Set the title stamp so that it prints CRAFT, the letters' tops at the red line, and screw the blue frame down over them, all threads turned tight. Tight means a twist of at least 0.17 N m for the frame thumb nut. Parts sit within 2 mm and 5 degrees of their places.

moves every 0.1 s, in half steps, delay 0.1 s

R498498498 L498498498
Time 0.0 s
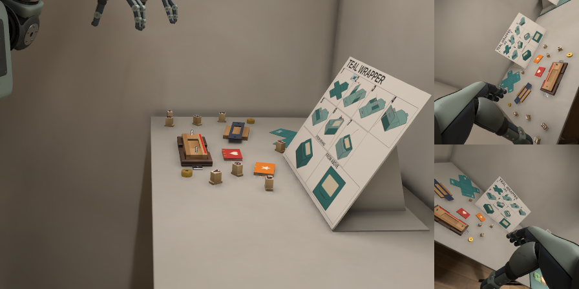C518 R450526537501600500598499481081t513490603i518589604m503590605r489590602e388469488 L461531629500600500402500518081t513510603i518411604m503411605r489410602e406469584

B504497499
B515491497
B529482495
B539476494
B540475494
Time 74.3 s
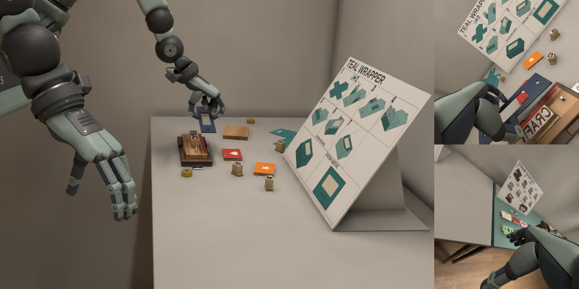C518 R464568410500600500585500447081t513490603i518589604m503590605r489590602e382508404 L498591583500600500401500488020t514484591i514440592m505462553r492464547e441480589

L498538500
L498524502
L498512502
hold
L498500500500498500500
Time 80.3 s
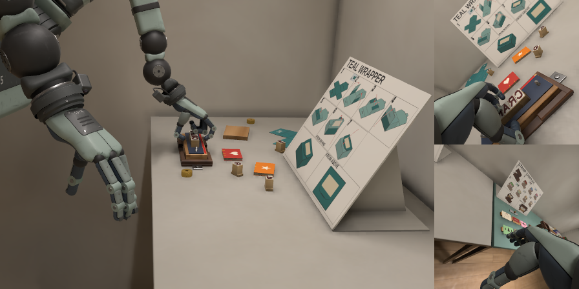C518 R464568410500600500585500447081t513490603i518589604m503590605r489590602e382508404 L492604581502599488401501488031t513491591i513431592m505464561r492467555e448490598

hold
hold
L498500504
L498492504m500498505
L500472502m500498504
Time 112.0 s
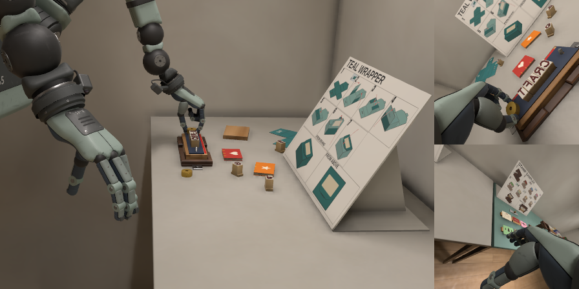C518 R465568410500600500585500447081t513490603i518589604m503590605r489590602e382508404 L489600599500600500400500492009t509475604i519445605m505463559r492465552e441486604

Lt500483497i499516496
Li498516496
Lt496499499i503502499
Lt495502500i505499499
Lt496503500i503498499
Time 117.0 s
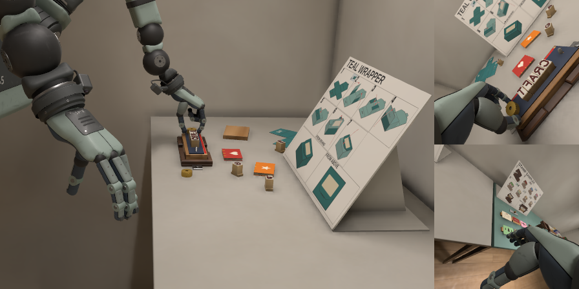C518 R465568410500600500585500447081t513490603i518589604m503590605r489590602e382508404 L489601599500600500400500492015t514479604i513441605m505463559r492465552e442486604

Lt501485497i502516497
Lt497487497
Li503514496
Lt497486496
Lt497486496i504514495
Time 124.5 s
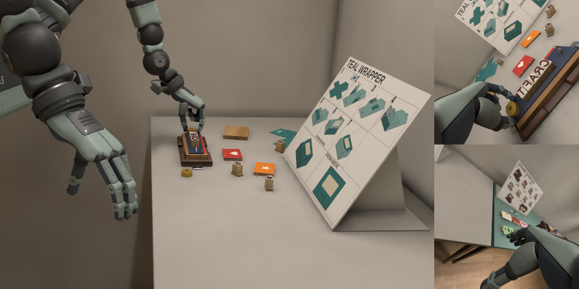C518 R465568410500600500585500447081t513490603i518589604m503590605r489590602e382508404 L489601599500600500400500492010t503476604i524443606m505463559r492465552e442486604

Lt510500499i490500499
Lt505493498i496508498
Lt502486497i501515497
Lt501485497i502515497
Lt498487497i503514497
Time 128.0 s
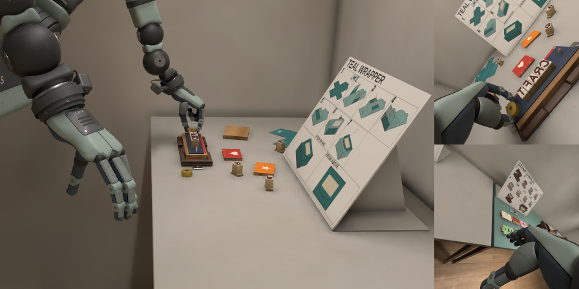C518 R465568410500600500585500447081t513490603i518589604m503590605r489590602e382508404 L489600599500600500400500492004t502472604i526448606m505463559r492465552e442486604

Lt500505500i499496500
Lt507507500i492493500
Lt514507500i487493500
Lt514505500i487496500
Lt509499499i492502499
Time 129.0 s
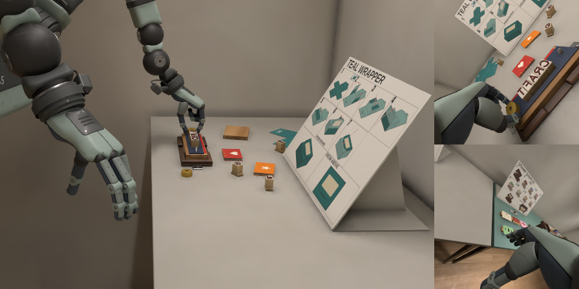C518 R465568410500600500585500447081t513490603i518589604m503590605r489590602e382508404 L489600599500600500400500492010t514476604i513444605m505463559r492465552e442486604

Lt498486496i504514495
Lt497486496
Lt497485496i504515495
Lt498484497
Lt499483497i501516496
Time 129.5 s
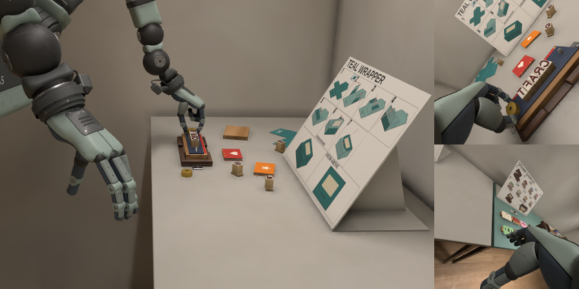C518 R465568410500600500585500447081t513490603i518589604m503590605r489590602e382508404 L489601599500600500400500492008t509475604i520445605m505463559r492465552e442486604

Li499516496
Lt496497500i503504500
Lt496500500i504501500
Lt495502500i504499499
Lt498503500i501497499
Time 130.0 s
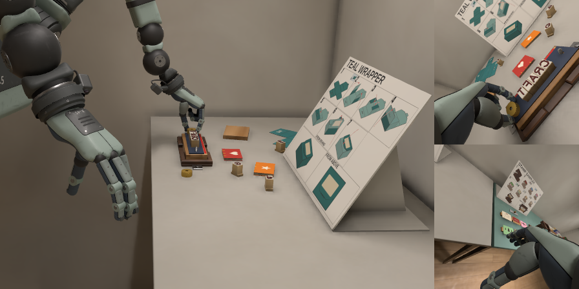C518 R465568410500600500585500447081t513490603i518589604m503590605r489590602e382508404 L489600599500600500400500492004t501472604i527448606m505463559r492465552e442486604

Lt504506500i495494500
Lt512507500i489493500
Lt515506500i486495500
Lt512502499i490499499
Lt506494499i495506499
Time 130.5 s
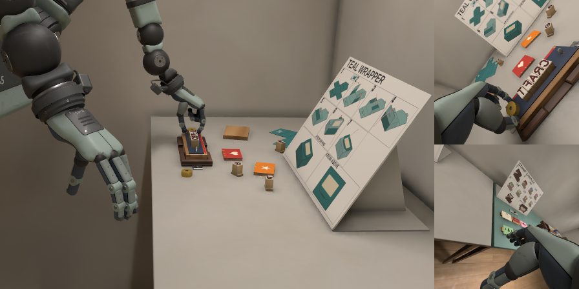C518 R465568410500600500585500447081t513490603i518589604m503590605r489590602e382508404 L489601599500600500400500492015t512479604i516441605m505463559r492465552e442486604

Lt502487497i500513498
Lt500485497i501515497
Lt497487497i502514497
Li503514496
Lt497487496
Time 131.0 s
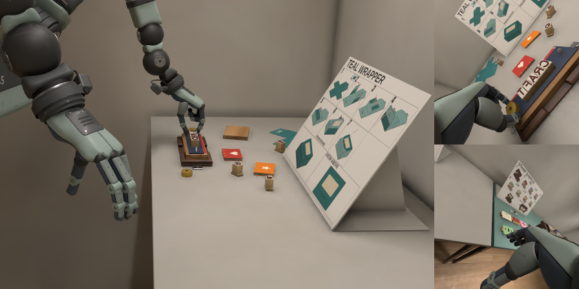C518 R465568410500600500585500447081t513490603i518589604m503590605r489590602e382508404 L489600599500600500400500492010t514476604i513444605m505463559r492465552e442486604

Lt497486496i504514496
Lt497485496i504515495
Lt497484496
Lt498484497i501516496
Lt500483497
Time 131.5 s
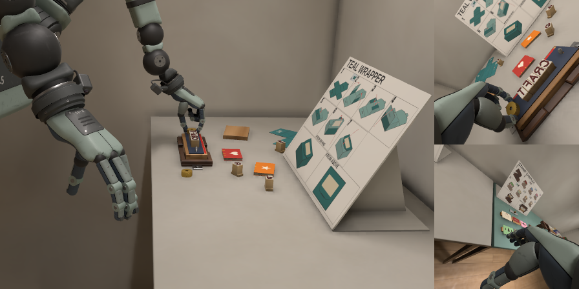C518 R465568410500600500585500447081t513490603i518589604m503590605r489590602e382508404 L489600599500600500400500492007t507474604i521446605m505463559r492465552e442486604

Li498515496
Lt497498500i504502499
Lt495501500i505500499
Lt497503500i504498499
Lt501506500i498495500
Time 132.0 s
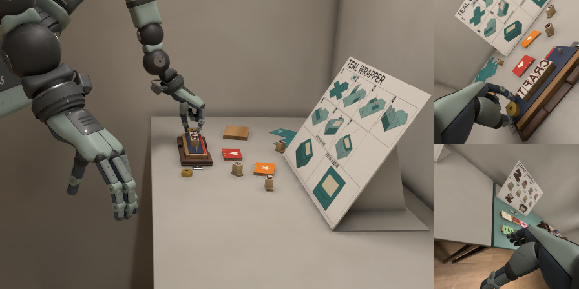C518 R465568410500600500585500447081t513490603i518589604m503590605r489590602e382508404 L489601599500600500400500492004t500472604i527448605m505463559r492465552e442486604

Lt509507500i491493500
Lt514507500i486494500
Lt514503500i488498500
Lt508497499i493504500
Lt503490497i498511498
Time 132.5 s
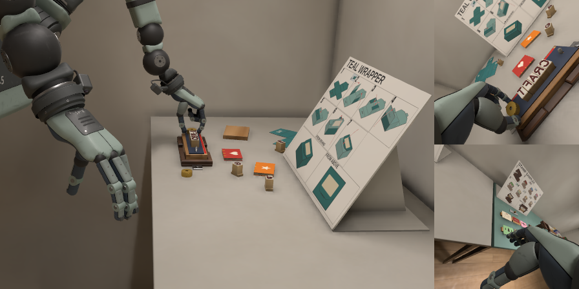C518 R465568410500600500585500447081t513490603i518589604m503590605r489590602e382508404 L489601599500600500400500492015t514479604i514441605m505463559r492465552e442486604

Lt500485496i501515496
Lt497487497i502514496
Li503514496
Lt497487496
Lt497486496i504514496
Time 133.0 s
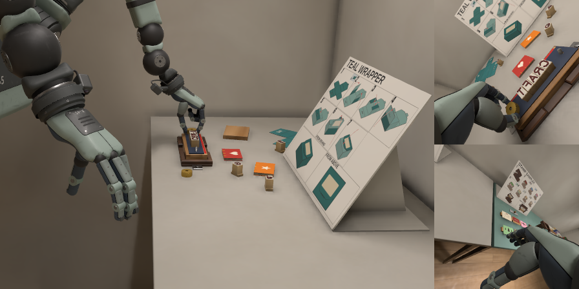C518 R465568410500600500585500447081t513490603i518589604m503590605r489590602e382508404 L489601599500600500400500492009t513476604i513444605m505463559r492465552e442486604

Lt497485496i504515496
Li504515496
Lt498484497i502516496
Lt500484497
Lt501484497i498516495
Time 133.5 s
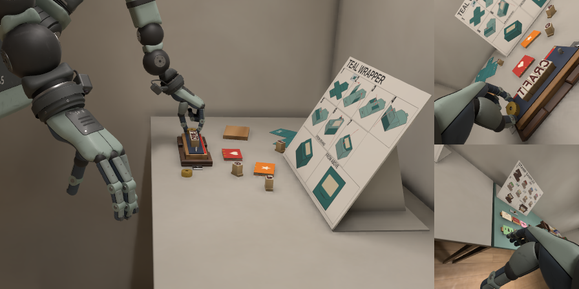C518 R465568410500600500585500447081t513490603i518589604m503590605r489590602e382508404 L489600599500600500400500492007t506474604i522446606m505463559r492465552e442486604

Lt496497500i503503499
Lt496500499i505500499
Lt496502500i505499500
Lt500504500i501497500
Lt506507500i494494500
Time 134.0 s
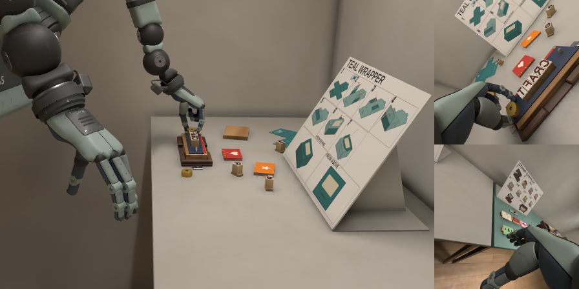C518 R465568410500600500585500447081t513490603i518589604m503590605r489590602e382508404 L489601599500600500400500492005t500473604i528447605m505463559r492465552e442486604

Lt512507500i487493500
Lt514505500i486495500
Lt510500499i490500499
Lt505493498i496508498
Lt502486497i501514497
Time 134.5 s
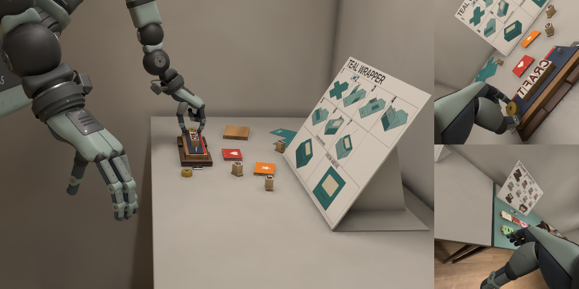C518 R465568410500600500585500447081t513490603i518589604m503590605r489590602e382508404 L489601599500600500400500492014t515478604i513441605m505463559r492465552e442486604

Lt500485497i502515497
Lt497487497
Li503514497
Lt497487496i504514496
Lt497486496
Lt497485496i503515495
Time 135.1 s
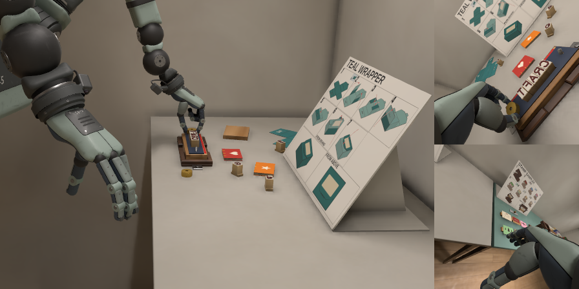C518 R465568410500600500585500447081t513490603i518589604m503590605r489590602e382508404 L489600599500600500400500492009t512475604i515444605m505463559r492465552e442486604

Lt498484496i503515495
Lt499483497i502515496
Li500516496
Lt503484497
Lt496499500i503501500
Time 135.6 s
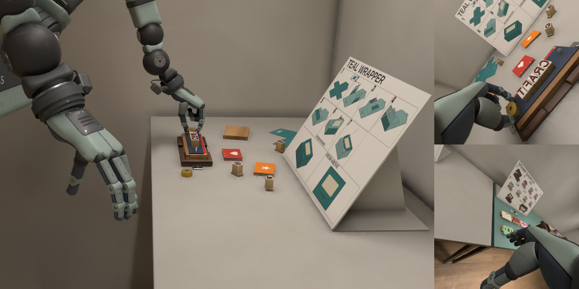C518 R465568410500600500585500447081t513490603i518589604m503590605r489590602e382508404 L489600599500600500400500492005t504472604i523447606m505463559r492465552e442486604

Lt495502500i504499499
Lt497504500i502497499
Lt503506500i497495500
Lt510507500i490493500
Lt515506500i486494500
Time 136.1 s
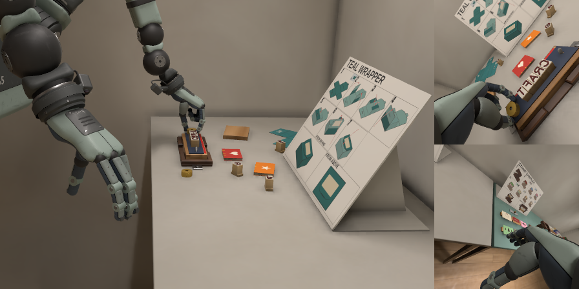C518 R465568410500600500585500447081t513490603i518589604m503590605r489590602e382508404 L489601599500600500400500492008t500474604i527446605m505463559r492465552e442486604

Lt513503500i489498500
Lt507496499i494505499
Lt502488498i499512498
Lt501485496i502516496
Lt497487497
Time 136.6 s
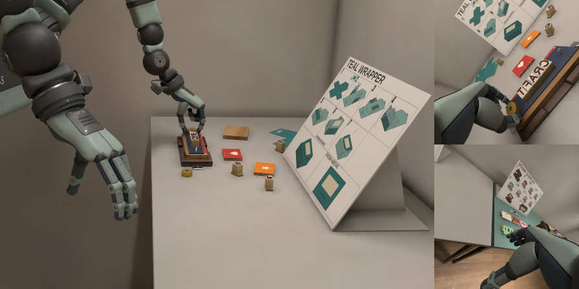C518 R465568410500600500585500447081t513490603i518589604m503590605r489590602e382508404 L489601599500600500400500492011t515477604i513443605m505463559r492465552e442486604

hold
Lt497487496i503514496
L498500502t497486496i504514496
Lt497485496i504515496
Lt497484496i503515495
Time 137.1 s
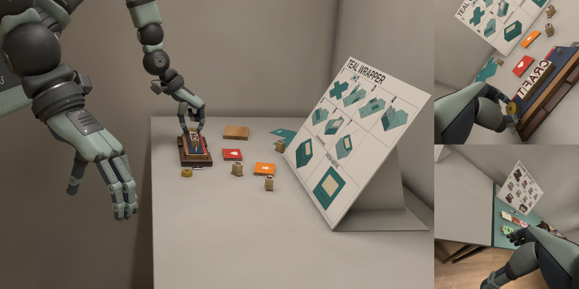C518 R465568410500600500585500447081t513490603i518589604m503590605r489590602e382508404 L489601599500600500400500492010t512476604i515444605m505463559r492465552e442486604

Lt498483497i501516496
Li500516496
Lt502484497
Lt497498499i504503499
Lt495501499i505500499
